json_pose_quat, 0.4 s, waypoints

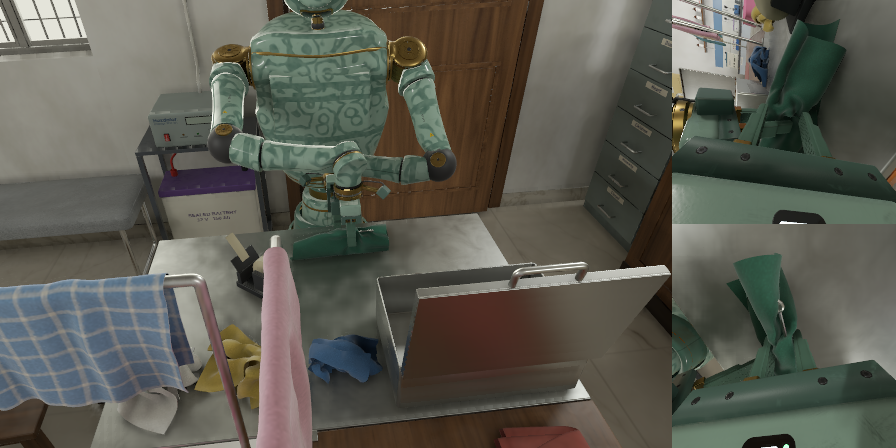R 464 64 52, 11 3 -99, 99 2 11, 24. L 423 31 68, 93 1 -36, -36 0 -93, 45. Base. Camera 1381 25 769, -81 0 -59, 3 100 -3
{"right": {"position": [0.464, 0.064, 0.052], "rotation": [0.028, 0.698, 0.714, 0.048], "gripper": 0.024}, "left": {"position": [0.423, 0.031, 0.068], "rotation": [0.404, -0.586, 0.579, -0.398], "gripper": 0.045}, "base": [0.000, 0.000, 0.000]}

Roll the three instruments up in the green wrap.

{"right": {"position": [0.465, 0.064, 0.053], "rotation": [0.125, 0.683, 0.704, 0.146], "gripper": 0.015}, "left": {"position": [0.422, 0.030, 0.068], "rotation": [0.405, -0.589, 0.578, -0.395], "gripper": 0.046}}
